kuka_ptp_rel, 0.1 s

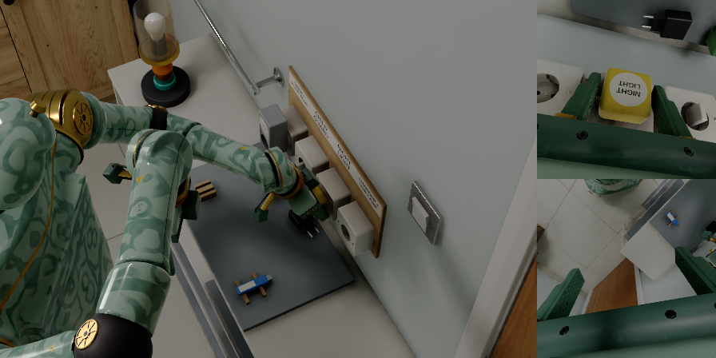R joints 131 5 -90 102 -85 104 -117, 282 48 1315, 0 0 -100, 0 100 0, 110. L joints 19 38 -22 106 52 -109 93, 481 367 966, 40 27 -87, -55 84 0, 61. Torso joints 452. Base. Camera 548 -656 2507, -9 57 -82, 99 13 -2

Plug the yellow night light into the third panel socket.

R: PTP_REL {A1 -0.03, A2 -0.02, A3 -0.05, A4 -0.09, A5 -0.01, A6 0.01, A7 -0.09}
L: PTP_REL {A1 0.06, A2 -0.03, A3 -0.03, A4 -0.12, A5 -0.02, A6 0.05, A7 -0.06}
L: GRIP(68.0)
SET_base({forward -0.3, left -0.1, turn_left 0.02})
